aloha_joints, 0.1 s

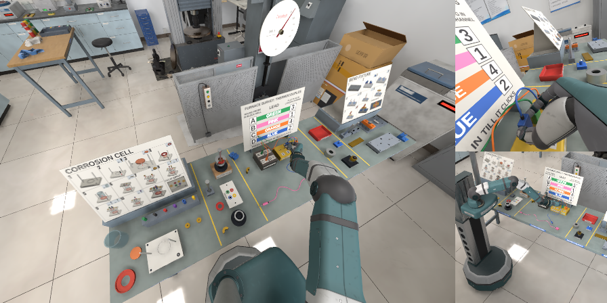R joints -48 74 69 -26 69, 564 611 87, 0 84 -55, 100 0 -1, 9, tips 15 30 124, 15 63 125, 7 45 63. Torso joints 707. Base. Head 65 55. Camera -29 239 848, 24 52 -82, 91 -42 0
[-0.834, 1.289, 1.199, -0.459, 1.200, 0.10, 0.015, 0.030, 0.124, 0.015, 0.063, 0.125, 0.007, 0.045, 0.063, 0.707, 0.000, 0.000, 0.000, 1.135, 0.960]

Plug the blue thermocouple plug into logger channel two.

[-0.834, 1.289, 1.201, -0.461, 1.201, 0.00, 0.016, 0.036, 0.122, 0.016, 0.056, 0.123, 0.007, 0.045, 0.062, 0.707, 0.000, 0.000, 0.000, 1.135, 0.960]
